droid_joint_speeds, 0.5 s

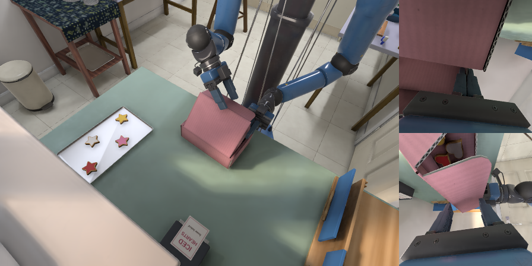R joints -8 -1 127 42 -101 -61, 425 -21 191, 18 69 -70, -98 11 -14, 62. L joints -37 -24 104 -107 -34 111, 459 82 119, 100 -8 2, 8 100 -2, 7. Torso joints 690. Base. Camera 915 133 722, -50 -26 -83, -52 85 5

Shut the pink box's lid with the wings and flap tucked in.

[-0.02, 0.00, -0.01, -0.01, 0.02, 0.00, 0.34, 0.02, -0.01, 0.00, -0.02, 0.04, 0.02, 0.75, 0.000, 0.000, 0.000, 0.000]
